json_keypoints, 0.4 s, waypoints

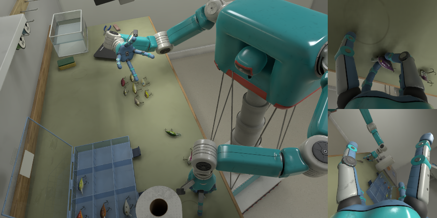R 486 -247 265, -2 100 0, 99 2 12, 126, tips 0 -72 124, 91 0 113, 0 73 123, -90 0 114. L 543 223 16, 0 -1 -100, 74 -67 1, 16, tips 0 17 122, 75 0 122, 0 -13 120, -75 0 122. Camera 813 495 801, -35 -61 -71, -83 56 -7
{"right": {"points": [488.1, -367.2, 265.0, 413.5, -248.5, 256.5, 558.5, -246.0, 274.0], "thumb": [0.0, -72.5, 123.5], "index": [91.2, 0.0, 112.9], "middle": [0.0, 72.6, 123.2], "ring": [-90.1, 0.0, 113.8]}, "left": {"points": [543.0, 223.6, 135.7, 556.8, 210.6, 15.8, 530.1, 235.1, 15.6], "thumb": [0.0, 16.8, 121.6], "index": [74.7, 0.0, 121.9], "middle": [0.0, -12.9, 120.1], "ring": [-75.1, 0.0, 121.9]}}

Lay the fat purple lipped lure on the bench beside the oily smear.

{"right": {"points": [488.5, -367.2, 264.9, 413.9, -248.4, 256.4, 558.9, -246.0, 273.8], "thumb": [0.0, -72.4, 123.6], "index": [94.4, 0.0, 109.9], "middle": [0.0, 71.9, 123.3], "ring": [-93.9, 0.0, 110.3]}, "left": {"points": [542.8, 223.5, 134.4, 558.5, 208.8, 14.5, 528.1, 236.5, 14.2], "thumb": [0.0, 18.9, 121.7], "index": [74.8, 0.0, 121.9], "middle": [0.0, -16.0, 120.1], "ring": [-75.2, 0.0, 121.8]}}
